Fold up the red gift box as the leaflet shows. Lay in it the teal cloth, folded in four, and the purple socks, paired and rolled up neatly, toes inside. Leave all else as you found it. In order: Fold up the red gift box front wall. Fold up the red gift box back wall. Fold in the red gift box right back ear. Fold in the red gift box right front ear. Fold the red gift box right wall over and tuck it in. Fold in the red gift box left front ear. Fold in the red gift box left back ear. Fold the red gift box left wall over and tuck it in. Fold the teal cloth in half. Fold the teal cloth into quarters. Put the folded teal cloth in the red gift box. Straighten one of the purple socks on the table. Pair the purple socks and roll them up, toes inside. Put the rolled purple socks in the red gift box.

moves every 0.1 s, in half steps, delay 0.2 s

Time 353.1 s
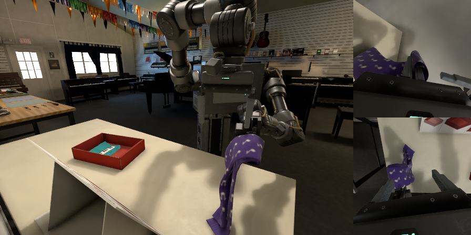C517 R529537351500600500407500536100e500463408 L547557345465529411491404473004e625579428

L502500504511488534500
L502500504513488534500
L502500505514488535500
L501500506512490536500
L501500506511490534500
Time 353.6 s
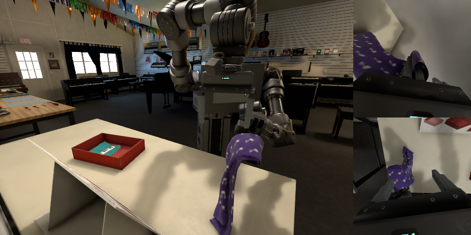C517 R529537351500600500407500536100e500463408 L547557346465528411522410463004e620583432

L502498505511490534500e487510515
L503498507512488536500e496506506
L505500506512488536500e503504503
L502502505513490534500e503504503
L502498505513490534500e503502503
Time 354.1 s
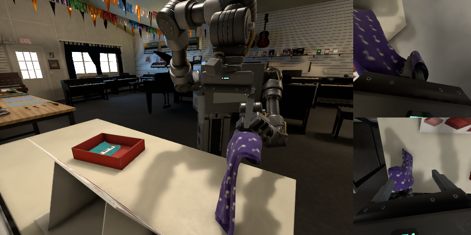C517 R529537351500600500407500536100e500463408 L548557348465527410552426458004e617586435

L503498507511490534500e502504504
L501500508511490534500e495508509
L501500508511490534500e494510511
L503500507512490536500e499506507
L503500507512490536500e504504505
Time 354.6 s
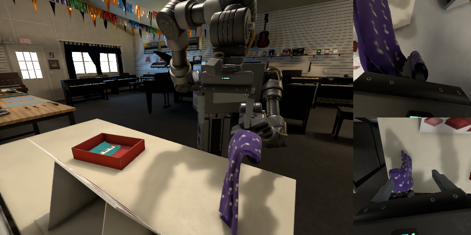C517 R529537351500600500407500536100e500463408 L549557350465526410575450457004e617587437

L503500507512490536500e505504502
L503498507511492534500e503504503
L503498507511492534500e503506503
L503500507511492534500e496508511
L501500508510492533500e495508509
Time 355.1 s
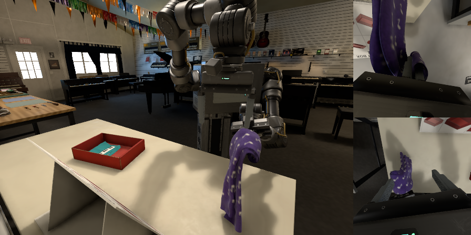C517 R529537351500600500407500536100e500463408 L549557351465524410589480460004e618588437

L501498506509492529500e502504504
L502500505508494523500e506500499
L503500503506496517500e506500499
hold
L501500502
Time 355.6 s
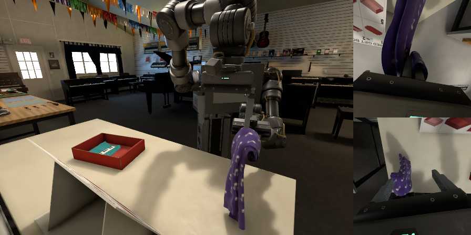C517 R529537351500600500407500536100e500463408 L550557353465523409593506465004e619589438

hold
hold
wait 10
L500498500500498509500
L500498500498496516500
L500498500496494526500e503512512
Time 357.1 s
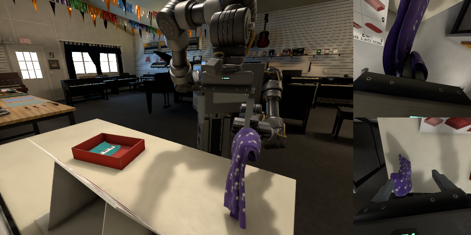C517 R529537351500600500407500536100e500463408 L550557353464522409593510466004e618590439

L501496502495494533500e515512509
L503498501495496537500
L501498502495498537500
L501498502497498537500e504516518
L499496503497498537500e513506505
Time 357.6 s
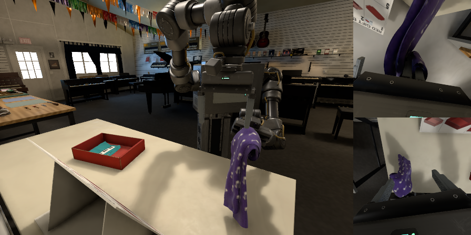C517 R529537351500600500407500536100e500463408 L550557353464509407589534468004e619594443

L500496500497498537500
L500498500499500538500
L501498502501502537500e504510509
L501498502501502537500e513504499
L502498499501502537500
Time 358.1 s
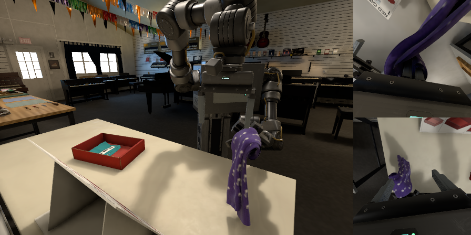C517 R529537351500600500407500536100e500463408 L550556353464496407574560469004e620596446

L502498499504502538500e496506511
L501498502508504536500e501502506
L499498503508504536500e505498498
L500500500509504535500
L500500500509504535500
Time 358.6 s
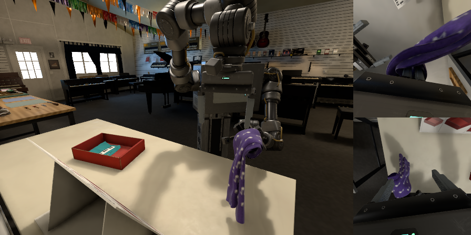C517 R529537351500600500407500536100e500463408 L550555353464488407550581470004e622597447

L500500500511504534500e499502503
L499500503511506534500e508498494
L500500500511506534500
L500500500511506534500e502500499
L500500500511504534500e506496493
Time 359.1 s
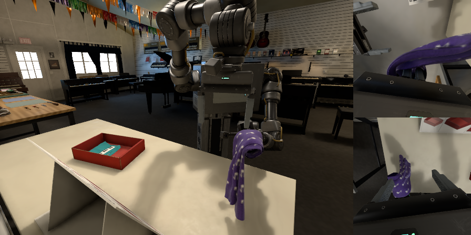C517 R529537351500600500407500536100e500463408 L550556353464486408522595477004e621598448

L500498500511504534500
L500498500510506533500
L501498502511506528500e501502502
L503500501508504523500e509496491
L500500500506502517500
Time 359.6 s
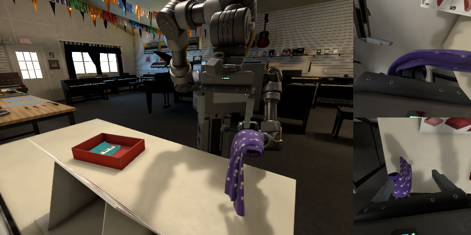C517 R529537351500600500407500536100e500463408 L550556353464485408493599486004e621598448

Le504498494
hold
hold
hold
hold
